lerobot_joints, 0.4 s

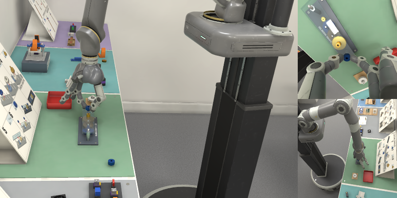R joints 14 58 -6 114 28 11 -4, 481 -152 834, 0 0 -100, 68 -73 0, 16, tips 0 -22 176, 30 102 174, 0 17 178, -30 96 176. Torso joints 935. Camera 750 1143 1502, -33 -84 -43, -94 33 10
{"j1.pos": 14.3, "j2.pos": 58.0, "j3.pos": -6.0, "j4.pos": 113.6, "j5.pos": 28.4, "j6.pos": 11.3, "j7.pos": -3.9, "grip.pos": 10, "thumb_x.pos": 0.0, "thumb_y.pos": -22.0, "thumb_z.pos": 175.6, "index_x.pos": 30.3, "index_y.pos": 101.6, "index_z.pos": 174.2, "middle_x.pos": 0.0, "middle_y.pos": 17.0, "middle_z.pos": 177.6, "ring_x.pos": -30.3, "ring_y.pos": 96.5, "ring_z.pos": 175.7, "t1.pos": 934.8}

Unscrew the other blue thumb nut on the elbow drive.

{"j1.pos": 19.1, "j2.pos": 57.8, "j3.pos": -0.8, "j4.pos": 113.2, "j5.pos": 2.0, "j6.pos": 10.8, "j7.pos": -32.8, "grip.pos": 0, "thumb_x.pos": 0.0, "thumb_y.pos": -11.1, "thumb_z.pos": 171.1, "index_x.pos": 30.3, "index_y.pos": 108.4, "index_z.pos": 169.4, "middle_x.pos": 0.0, "middle_y.pos": 1.8, "middle_z.pos": 171.4, "ring_x.pos": -30.3, "ring_y.pos": 94.7, "ring_z.pos": 176.1, "t1.pos": 934.8}
